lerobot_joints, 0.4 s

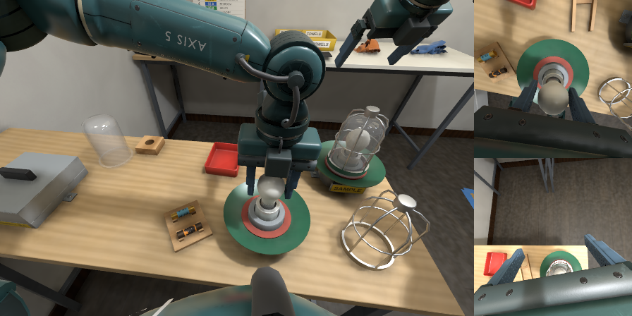R joints 95 34 -58 79 -110 98 26, 608 -206 274, 52 10 -85, 21 -98 2, 110. L joints 121 12 -105 106 -62 75 88, 349 -17 123, 0 0 -100, 2 -100 0, 55. Torso joints 331. Base. Head 7 42. Camera 112 11 406, 74 10 -67, 13 -99 0
{"right_j1.pos": 95.2, "right_j2.pos": 34.1, "right_j3.pos": -58.4, "right_j4.pos": 79.2, "right_j5.pos": -109.9, "right_j6.pos": 97.5, "right_j7.pos": 26.4, "right_grip.pos": 100, "left_j1.pos": 120.8, "left_j2.pos": 11.8, "left_j3.pos": -105.0, "left_j4.pos": 106.4, "left_j5.pos": -62.2, "left_j6.pos": 75.2, "left_j7.pos": 87.7, "left_grip.pos": 50, "t1.pos": 331.2, "forward.pos": 0.0, "left.pos": 0.0, "turn_left.pos": 0.0, "pan.pos": 7.4, "tilt.pos": 42.0}

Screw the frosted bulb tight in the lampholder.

{"right_j1.pos": 95.0, "right_j2.pos": 34.2, "right_j3.pos": -58.4, "right_j4.pos": 79.3, "right_j5.pos": -109.9, "right_j6.pos": 97.4, "right_j7.pos": 26.5, "right_grip.pos": 100, "left_j1.pos": 127.1, "left_j2.pos": 9.9, "left_j3.pos": -110.7, "left_j4.pos": 106.6, "left_j5.pos": -56.6, "left_j6.pos": 69.7, "left_j7.pos": 124.2, "left_grip.pos": 50, "t1.pos": 332.0, "forward.pos": 0.0, "left.pos": 0.0, "turn_left.pos": 0.0, "pan.pos": 7.4, "tilt.pos": 42.0}
